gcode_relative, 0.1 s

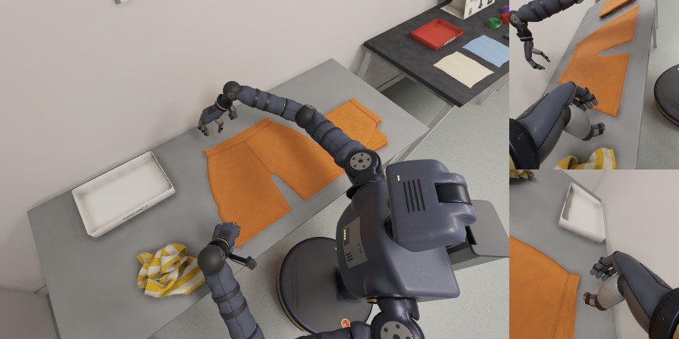R 617 -498 946, 0 0 -100, 96 28 0, 39, tips 15 20 124, 21 74 126, 4 74 125, -12 75 122, -27 77 109. L 484 -22 934, 0 0 -100, 17 99 0, 39, tips 15 -20 124, 21 -74 126, 4 -74 125, -12 -75 122, -27 -77 109. Base. Camera 399 212 1817, 2 -52 -86, -100 -5 0

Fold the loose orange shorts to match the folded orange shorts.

T1 G91 G1 X4.4 Y1.3 Z-8.9 A0.0 B0.0 C1.3 S38.9
T2 G91 G1 X-1.9 Y-4.3 Z-7.4 A-0.1 B0.1 C-3.3 S38.9
